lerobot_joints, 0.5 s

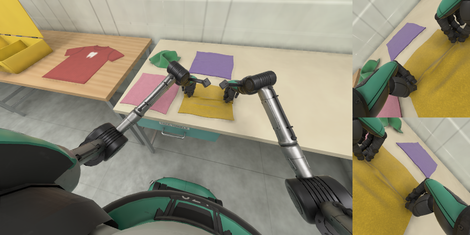R joints 37 19 -28 96 21 -76 16, 582 -113 818, 0 1 -100, 97 24 0, 0, tips 16 35 124, 22 51 126, 5 48 124, -12 47 122, -28 49 109. L joints 39 15 -33 95 16 -78 23, 578 71 817, 0 0 -100, -98 22 0, 0, tips 15 -37 125, 22 -51 126, 3 -50 126, -13 -47 121, -27 -49 109. Torso joints 228. Base. Head 14 49. Camera 133 19 1266, 53 16 -83, 24 -97 -3
{"right_j1.pos": 36.6, "right_j2.pos": 18.5, "right_j3.pos": -27.6, "right_j4.pos": 96.1, "right_j5.pos": 20.6, "right_j6.pos": -76.4, "right_j7.pos": 15.7, "right_grip.pos": 0, "right_thumb_x.pos": 16.2, "right_thumb_y.pos": 35.1, "right_thumb_z.pos": 124.4, "right_index_x.pos": 22.1, "right_index_y.pos": 50.9, "right_index_z.pos": 125.9, "right_middle_x.pos": 4.9, "right_middle_y.pos": 48.0, "right_middle_z.pos": 123.9, "right_ring_x.pos": -12.2, "right_ring_y.pos": 46.9, "right_ring_z.pos": 121.7, "right_little_x.pos": -27.9, "right_little_y.pos": 49.4, "right_little_z.pos": 109.0, "left_j1.pos": 39.1, "left_j2.pos": 15.3, "left_j3.pos": -33.4, "left_j4.pos": 94.7, "left_j5.pos": 16.1, "left_j6.pos": -77.6, "left_j7.pos": 22.5, "left_grip.pos": 0, "left_thumb_x.pos": 15.3, "left_thumb_y.pos": -36.8, "left_thumb_z.pos": 125.0, "left_index_x.pos": 22.3, "left_index_y.pos": -50.9, "left_index_z.pos": 125.9, "left_middle_x.pos": 2.6, "left_middle_y.pos": -49.7, "left_middle_z.pos": 125.5, "left_ring_x.pos": -12.7, "left_ring_y.pos": -47.2, "left_ring_z.pos": 121.4, "left_little_x.pos": -27.4, "left_little_y.pos": -48.7, "left_little_z.pos": 109.5, "t1.pos": 228.3, "forward.pos": 0.0, "left.pos": 0.0, "turn_left.pos": 0.0, "pan.pos": 14.2, "tilt.pos": 48.6}

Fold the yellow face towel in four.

{"right_j1.pos": 38.8, "right_j2.pos": 18.8, "right_j3.pos": -26.5, "right_j4.pos": 99.4, "right_j5.pos": 21.8, "right_j6.pos": -81.1, "right_j7.pos": 16.0, "right_grip.pos": 0, "right_thumb_x.pos": 19.2, "right_thumb_y.pos": 72.1, "right_thumb_z.pos": 106.4, "right_index_x.pos": 17.9, "right_index_y.pos": 28.1, "right_index_z.pos": 114.9, "right_middle_x.pos": 4.4, "right_middle_y.pos": 42.0, "right_middle_z.pos": 120.2, "right_ring_x.pos": -12.2, "right_ring_y.pos": 47.4, "right_ring_z.pos": 121.6, "right_little_x.pos": -27.8, "right_little_y.pos": 49.4, "right_little_z.pos": 109.0, "left_j1.pos": 40.8, "left_j2.pos": 15.6, "left_j3.pos": -32.1, "left_j4.pos": 98.6, "left_j5.pos": 16.9, "left_j6.pos": -81.8, "left_j7.pos": 22.6, "left_grip.pos": 0, "left_thumb_x.pos": 20.1, "left_thumb_y.pos": -74.6, "left_thumb_z.pos": 105.3, "left_index_x.pos": 18.1, "left_index_y.pos": -29.2, "left_index_z.pos": 114.9, "left_middle_x.pos": 4.7, "left_middle_y.pos": -39.5, "left_middle_z.pos": 120.3, "left_ring_x.pos": -12.7, "left_ring_y.pos": -47.2, "left_ring_z.pos": 121.4, "left_little_x.pos": -28.0, "left_little_y.pos": -48.9, "left_little_z.pos": 109.4, "t1.pos": 228.1, "forward.pos": 0.0, "left.pos": 0.0, "turn_left.pos": 0.0, "pan.pos": 14.2, "tilt.pos": 48.6}
